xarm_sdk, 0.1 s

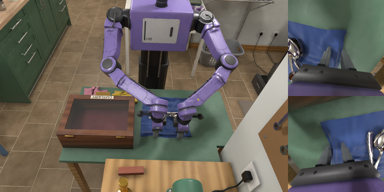R 559 -18 13, 0 0 -100, -100 0 0, 34. L 568 108 13, 0 0 -100, 100 -1 0, 33. Base. Camera 1150 -117 931, -68 3 -73, 0 100 4
right.set_servo_cartesian([559.0, -17.9, 13.2, -179.7, -0.1, -90.2])
right.set_gripper_position(309)
left.set_servo_cartesian([567.9, 108.3, 13.2, 179.8, 0.2, 89.5])
left.set_gripper_position(301)
base.move(0.0, 0.0, 0.0)

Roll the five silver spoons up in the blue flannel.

right.set_servo_cartesian([559.2, -17.8, 9.5, -179.8, -0.1, -90.3])
right.set_gripper_position(264)
left.set_servo_cartesian([567.4, 108.7, 9.1, 179.9, 0.2, 89.5])
left.set_gripper_position(265)
